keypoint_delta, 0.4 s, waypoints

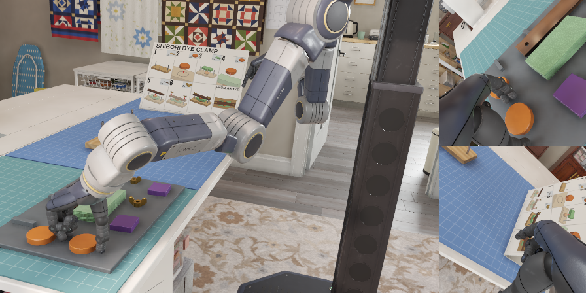R 163 271 1504, 0 100 0, -96 0 28, 72, tips 15 -12 123, 15 105 124, 6 43 75, -9 40 66, -21 39 60. L -218 406 635, 0 100 0, 90 0 -44, 65, tips 15 -7 125, 24 -87 125, 7 -87 125, -10 -40 66, -21 -39 60. Base. Camera 435, 2 32 95, 100 -6 0

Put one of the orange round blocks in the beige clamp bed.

R500500500505500499496500502t500500500i500500501m500501500r500500500l500500500 L501506500503500499495500503t500500500i500500500m500500500r500500500l501500499 B500500500
